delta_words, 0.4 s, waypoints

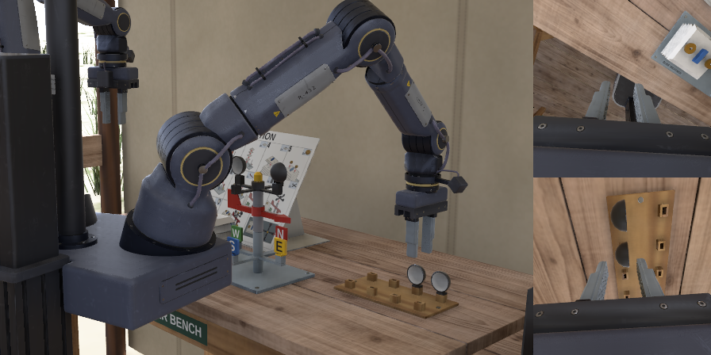R 304 434 1505, 0 100 0, -73 0 -68, 38. L -357 217 1846, 0 100 0, 94 0 -35, 31. Base. Camera 533, 0 19 98, 100 0 0

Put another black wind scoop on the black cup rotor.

R left 1 down 59 away 1 tipaway 0 L right 0 B500500500
